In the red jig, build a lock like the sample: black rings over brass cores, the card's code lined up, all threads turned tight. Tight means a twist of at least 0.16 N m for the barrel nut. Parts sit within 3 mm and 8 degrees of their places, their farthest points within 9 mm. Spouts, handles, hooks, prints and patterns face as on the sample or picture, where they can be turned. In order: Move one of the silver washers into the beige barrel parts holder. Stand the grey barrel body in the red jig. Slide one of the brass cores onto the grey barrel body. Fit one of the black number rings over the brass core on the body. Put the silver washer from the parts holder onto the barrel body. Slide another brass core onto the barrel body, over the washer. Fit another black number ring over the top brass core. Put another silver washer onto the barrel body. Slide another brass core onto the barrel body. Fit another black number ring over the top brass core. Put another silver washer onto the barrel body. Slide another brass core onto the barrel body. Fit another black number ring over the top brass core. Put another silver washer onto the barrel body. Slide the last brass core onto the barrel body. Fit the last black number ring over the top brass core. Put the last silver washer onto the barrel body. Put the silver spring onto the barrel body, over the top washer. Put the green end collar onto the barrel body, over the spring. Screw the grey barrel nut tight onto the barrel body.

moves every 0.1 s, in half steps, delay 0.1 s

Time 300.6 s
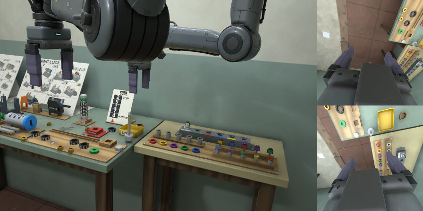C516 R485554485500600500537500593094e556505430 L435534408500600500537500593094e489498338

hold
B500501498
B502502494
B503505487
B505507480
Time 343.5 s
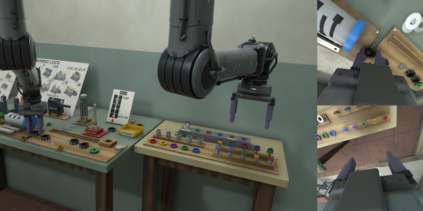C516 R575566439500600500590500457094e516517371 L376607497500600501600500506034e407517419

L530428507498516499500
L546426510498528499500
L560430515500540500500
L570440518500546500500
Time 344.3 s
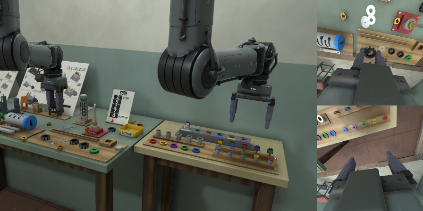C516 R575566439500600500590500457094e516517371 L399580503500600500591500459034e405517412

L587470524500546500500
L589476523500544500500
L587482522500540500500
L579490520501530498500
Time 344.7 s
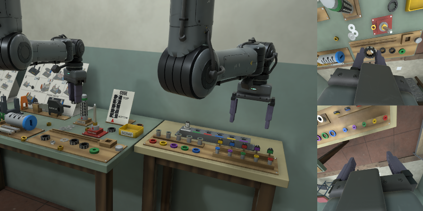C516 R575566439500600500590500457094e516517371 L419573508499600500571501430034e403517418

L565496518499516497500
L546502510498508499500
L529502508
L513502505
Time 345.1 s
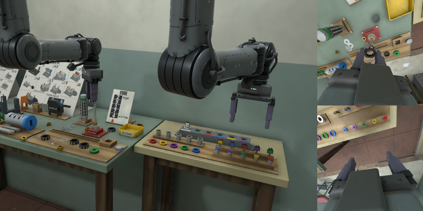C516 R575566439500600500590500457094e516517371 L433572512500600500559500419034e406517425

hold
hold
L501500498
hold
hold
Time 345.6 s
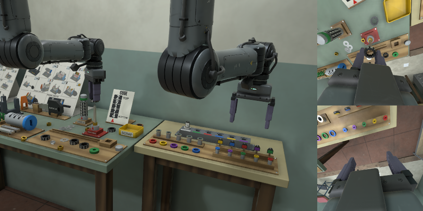C516 R575566439500600500590500457094e516517371 L435572512500600500559500419034e406517426

L499514502
L499528502
L500544500
L498556499
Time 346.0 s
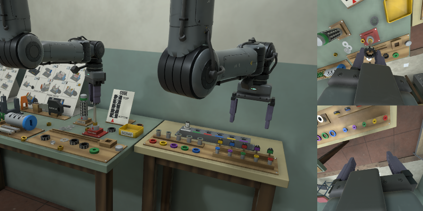C516 R575566439500600500590500457094e516517371 L435576512500600500559500419034e406517427

L498556499
L500546500
L502532501
L500520500
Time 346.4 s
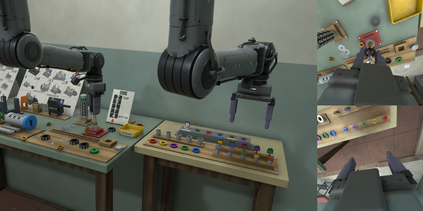C516 R575566439500600500590500457094e516517371 L435587512500600500559500419034e405517428

L500510500
hold
hold
hold
hold
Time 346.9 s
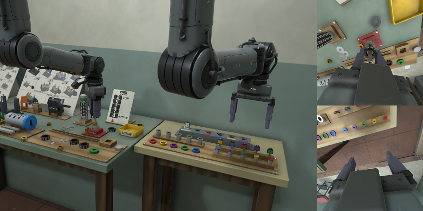C516 R575566439500600500590500457094e516517371 L435590512500600500559500419034e405517429

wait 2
L500512500500498500500
L500522500500496500500
L500524500
L500524500
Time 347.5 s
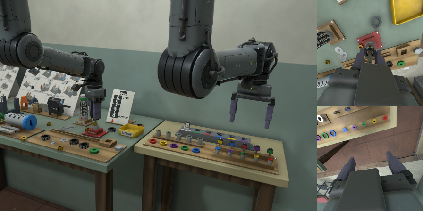C516 R575566439500600500590500457094e516517371 L435593512500600500560500420034e405517429

L500516500
L500510500
L500506500
L500504500
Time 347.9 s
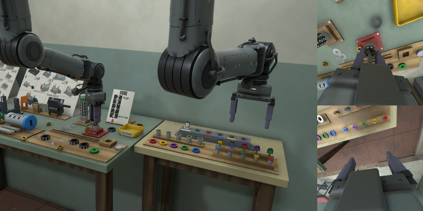C516 R575566439500600500590500457094e516517371 L435597512500600500560500420034e405517430

hold
hold
L500500500
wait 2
L500504500
L500506500500500500510
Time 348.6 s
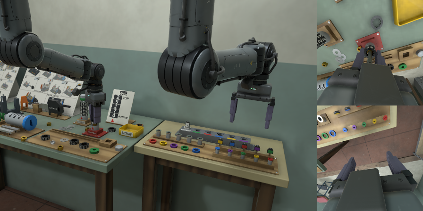C516 R575566439500600500590500457094e516517371 L435597512500600500560500420034e405517431

L500504500
L500502500
hold
hold
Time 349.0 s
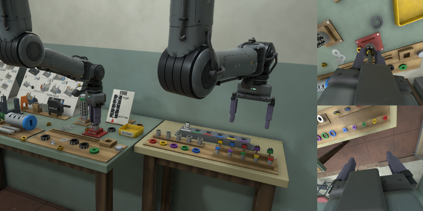C516 R575566439500600500590500457094e516517371 L435598512500600500560500420036e405517431

hold
hold
hold
L488492489
L474482476500502500500
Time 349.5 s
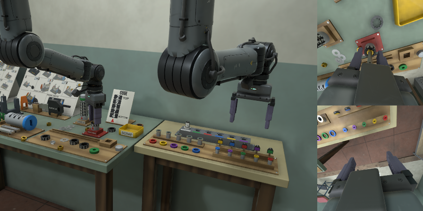C516 R575566439500600500590500457094e516517371 L435598512500600500560500420044e405517431

L454482454500510500500
L435486438500518500500
L425492428500524500500
L426500429500526500500
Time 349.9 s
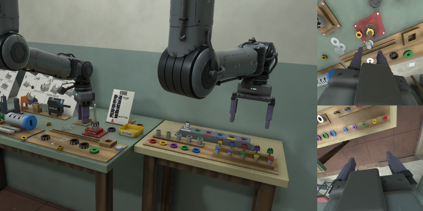C516 R575566439500600500590500457094e516517371 L423594501500600500552500415044e400517419

L437514439500522500500
L449526454500516500500
L469528473500510500500
L488526489
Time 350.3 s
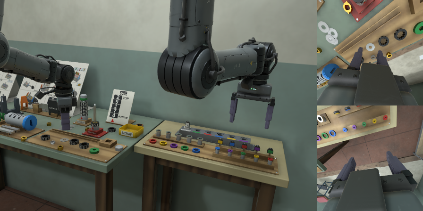C516 R575566439500600500590500457094e515517371 L410598488500600500539500408044e395515405

L499516497
hold
L500502500
hold
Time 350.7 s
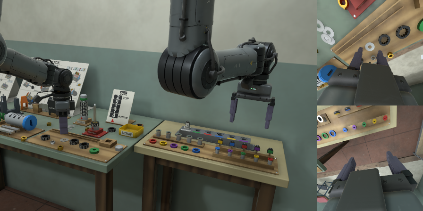C516 R575566439500600500590500457094e516517371 L410600487500600500538500408044e393515405

hold
hold
L500512500
L500524500
L499534502e500502513
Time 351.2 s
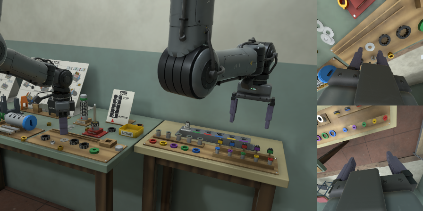C516 R575566439500600500590500457094e516517371 L410602488500600500538500408044e393515405

L499538502
L502532501
L500520500
L499510502
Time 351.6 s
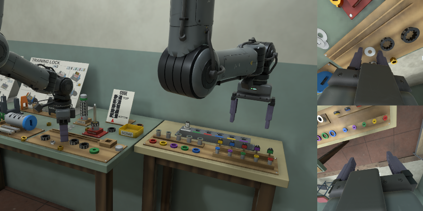C516 R575566439500600500590500457094e516517371 L410609488500600500538500408044e392515408

hold
L500502500500500500460
L500502500500500500460
L500502500500500500460
hold
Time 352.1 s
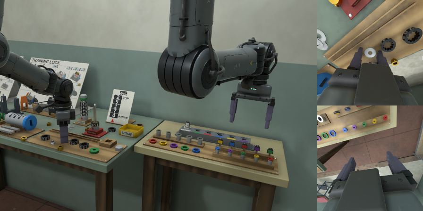C516 R575566439500600500590500457094e516517371 L410610488500600500538500408044e392515409

L500502500500500500468
hold
hold
hold
L501486498
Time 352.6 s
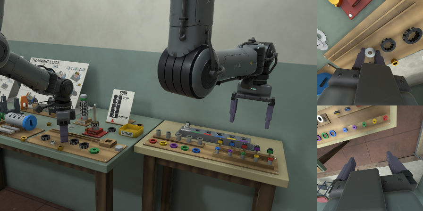C516 R575566439500600500590500457094e516517371 L410610488500600500538500408031e392515409

L502466501
L507440508500494500500
L515420514500488500500
L528414524500484500500
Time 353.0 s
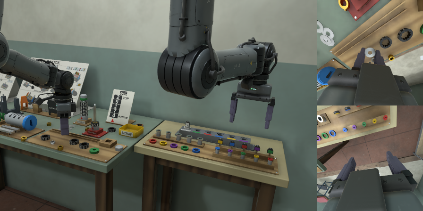C516 R575566439500600500590500457094e516517371 L411600489500600500541500409031e394515406

L536416534500480500500
L543420542500476500500
L550426548500476500500
L555434551498478499500
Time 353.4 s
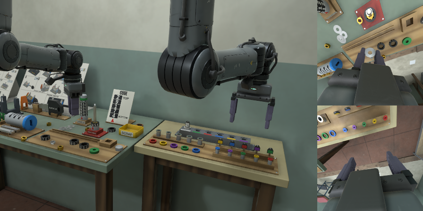C516 R575566439500600500590500457094e516517371 L419582497500600501555501417031e400516408

L556442553498480499500
L551456549500484500500
L545470543500490500500
L532484530500494500500
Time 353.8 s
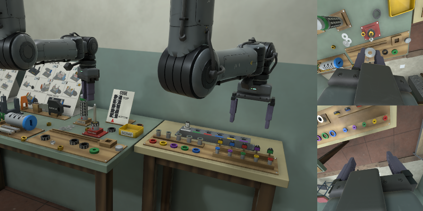C516 R575566439500600500590500457094e516517371 L431570508500600500566500425031e405517420

L521492520
L511498510
hold
hold
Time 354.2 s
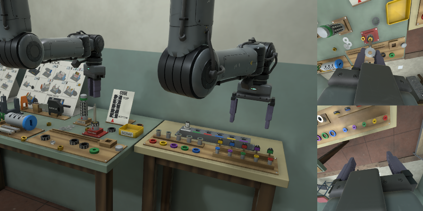C516 R575566439500600500590500457094e516517371 L435569512500600500568500426031e407517426

hold
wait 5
L500514500
L500526500
L499530497
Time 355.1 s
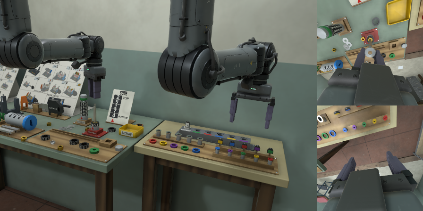C516 R575566439500600500590500457094e516517371 L435571512500600500567500426031e406517426

L498530499
L498532499
L500528500
L500518500
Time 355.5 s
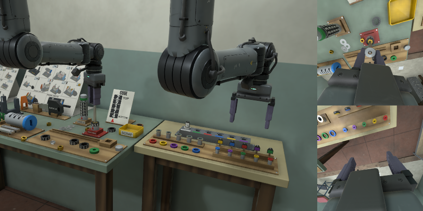C516 R575566439500600500590500457094e516517371 L435578512500600500567500426031e406517426

L499510502
L499506502
L500504500
hold
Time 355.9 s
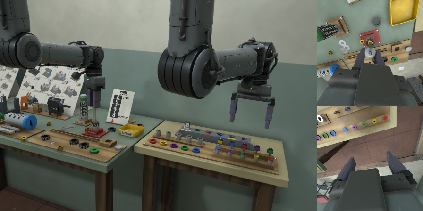C516 R575566439500600500590500457094e516517371 L435580512500600500567500426031e405517427

hold
hold
L500514500
L500530500
L500544500
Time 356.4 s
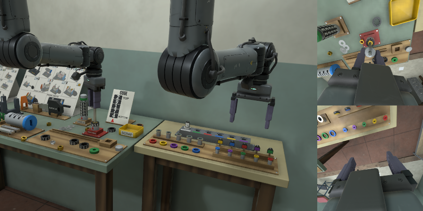C516 R575566439500600500590500457094e516517371 L435581512500600500567500426031e405517427

L502552501
L500552500
L500548500
L500536500
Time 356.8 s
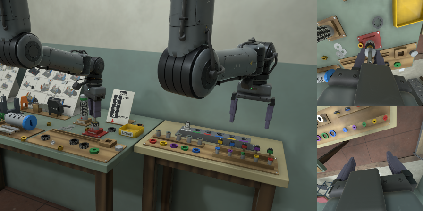C516 R575566439500600500590500457094e516517371 L435592512500600500567500426031e405517429

L500522500500500500512
L500510500
L500504500
hold
